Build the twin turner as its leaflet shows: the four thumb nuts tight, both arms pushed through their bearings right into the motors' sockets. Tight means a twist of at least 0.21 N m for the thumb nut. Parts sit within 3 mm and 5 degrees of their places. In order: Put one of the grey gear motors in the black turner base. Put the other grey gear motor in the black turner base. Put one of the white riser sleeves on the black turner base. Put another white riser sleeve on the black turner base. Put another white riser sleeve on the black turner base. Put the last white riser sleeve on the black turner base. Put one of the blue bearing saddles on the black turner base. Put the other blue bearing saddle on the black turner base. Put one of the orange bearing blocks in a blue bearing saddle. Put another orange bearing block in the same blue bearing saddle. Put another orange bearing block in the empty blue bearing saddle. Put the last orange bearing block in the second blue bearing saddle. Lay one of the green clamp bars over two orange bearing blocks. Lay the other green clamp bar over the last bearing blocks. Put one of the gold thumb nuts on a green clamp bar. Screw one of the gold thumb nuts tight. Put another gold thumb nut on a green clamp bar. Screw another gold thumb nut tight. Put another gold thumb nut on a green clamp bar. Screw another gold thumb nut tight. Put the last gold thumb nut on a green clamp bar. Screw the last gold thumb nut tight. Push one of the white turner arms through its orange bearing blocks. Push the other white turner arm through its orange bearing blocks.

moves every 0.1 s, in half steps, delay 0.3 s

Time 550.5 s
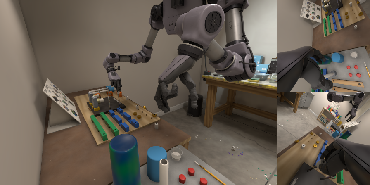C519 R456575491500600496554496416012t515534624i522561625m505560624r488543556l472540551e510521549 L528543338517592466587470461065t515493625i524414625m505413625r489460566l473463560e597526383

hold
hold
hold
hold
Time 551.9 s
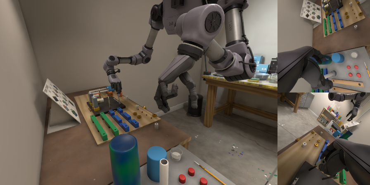C519 R456580491501600495554496416012t515534624i522561625m505560624r488543556l472540551e510522546 L528543338517592466587470461065t515493625i524414625m505413625r489460566l473463560e597526383

hold
hold
R501524502
R500548500
R502562499
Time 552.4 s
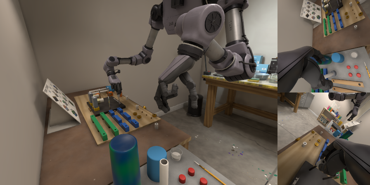C519 R456581491501600495554496416012t515534623i522561625m505560624r488543556l472540551e511523546 L528543338517592466587470461065t515493625i524414625m505413625r489460566l473463560e597526383

R500562500t502520492
R500554500t502523491i499487496m500489495
R500546500t503526489i499486495m500488494
R500532500t503527488i499485494m500487493
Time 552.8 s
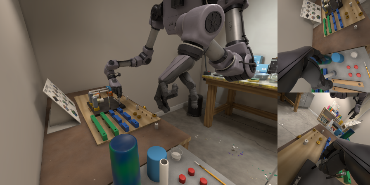C519 R456590491501600495554496416012t515534623i522561625m505560624r488543556l472540551e511525541 L528543338517592466587470461065t515493625i524414625m505413625r489460566l473463560e597526383

R500522500t502518494i499490497m500491496
Rt501506498i500497499m500497499
Rt500499500i500501500m500501500
hold
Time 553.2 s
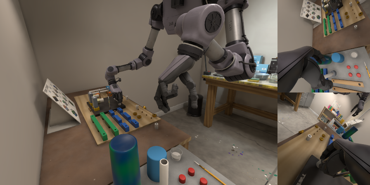C519 R456599491501600495554495416011t515534623i522561625m505560624r488543556l472540551e511526536 L528543338517592466587470461065t515493625i524414625m505413625r489460566l473463560e597526383

Ri500501500m500501500
Rt500499500m500501500
Rt500497500i500503500m500503500
Rt500494500i501505500m500506500r500499503l500499502
